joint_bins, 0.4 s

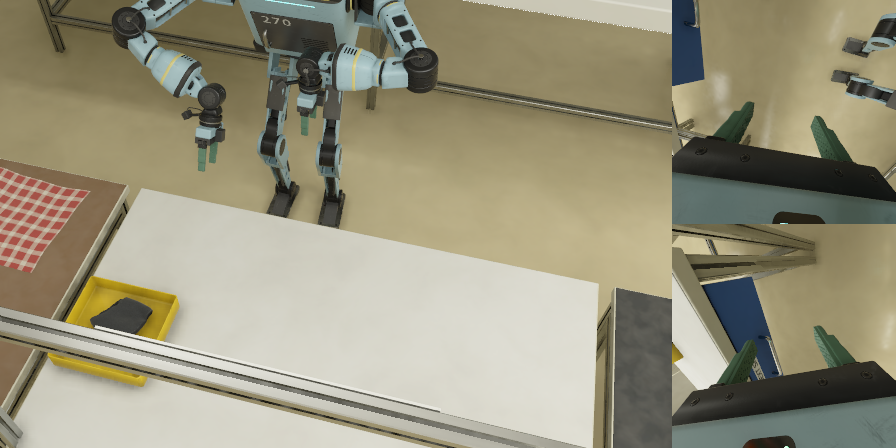R joints 110 37 -114 111 -139 65 4, 531 -164 804, 51 -1 -86, -86 2 -51, 80. L joints 111 37 -95 130 75 -86 2, 386 121 903, 14 -1 -99, -99 2 -14, 80. Torso joints 420. Base. Camera 1906 535 2446, -60 -13 -79, -22 97 1

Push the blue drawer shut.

done
